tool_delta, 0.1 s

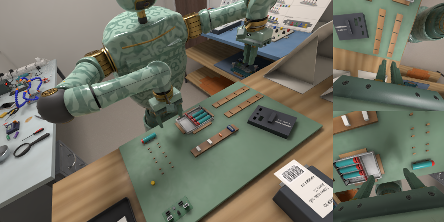R -76 460 434, 0 100 0, -88 0 -48, 80. L 262 353 594, -1 100 0, -49 0 87, 14. Base. Camera 533, -14 68 72, 98 20 0

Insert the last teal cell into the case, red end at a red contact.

R496555500499500500500 L500500500500500500500 B500500500
